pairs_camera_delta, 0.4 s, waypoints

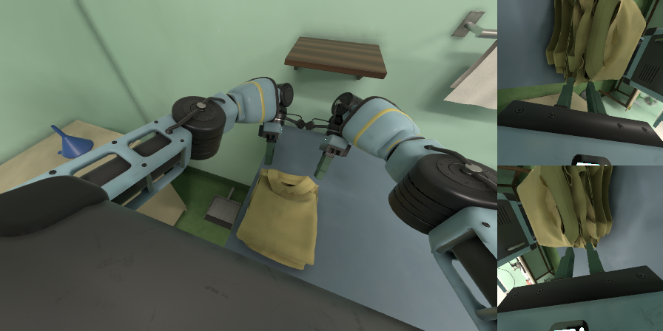R 220 28 519, -33 92 21, 24 -14 96, 24. L 67 -15 556, -13 98 17, -25 13 -96, 24. Base. Head 20 52. Camera 526, 0 -62 -78

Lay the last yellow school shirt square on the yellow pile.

R: position x=+7 y=-18 z=-13 rotation rx=+2.4 ry=+0.9 rz=-0.8 | L: position x=+0 y=-20 z=-11 rotation rx=+2.3 ry=+0.4 rz=-0.4 | base forward=+0 left=+0 turn_left=+0.0 | head pan=-0.1 tilt=-0.1
